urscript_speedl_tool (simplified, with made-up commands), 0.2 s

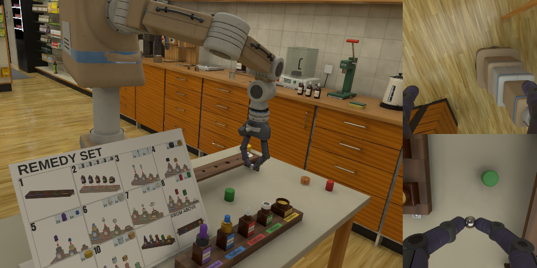R 189 418 945, 0 100 1, -69 0 73, 11, tips 0 -14 146, 0 14 146. L -186 129 1643, 0 100 0, 47 0 -88, 126, tips 0 75 146, 0 -74 147. Base. Camera 547, 2 33 94, 100 -6 0

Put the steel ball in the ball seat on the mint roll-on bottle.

right: speedl(in_tool([0.155, -0.209, -0.003, 0.02, 0.02, 0.11]), a=5)
right: rq_move(255)
right: set_thumb([0.000, 0.000, 0.000])
right: set_index([0.000, 0.000, 0.000])
left: speedl(in_tool([0.000, 0.000, 0.000, 0.00, 0.00, 0.00]), a=5)
left: rq_move(0)
left: set_thumb([0.000, 0.000, 0.000])
left: set_index([0.000, 0.000, 0.000])
set_base([0.000, 0.000, 0.00])
